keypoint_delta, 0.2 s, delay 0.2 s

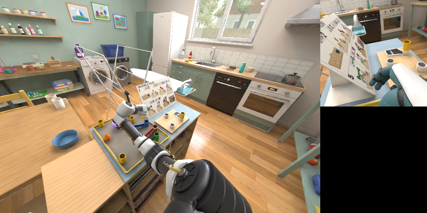R -122 484 662, -22 72 65, 95 -1 33, 47, tips 15 16 124, 24 78 125, 6 78 125, -10 40 66, -22 39 59. Base. Head -57 31. Camera 1419, 3 56 83, 100 -6 0

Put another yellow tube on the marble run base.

R417505502447499427410500483t500500500i500500500m500500500r500500500l500500500 B500500500
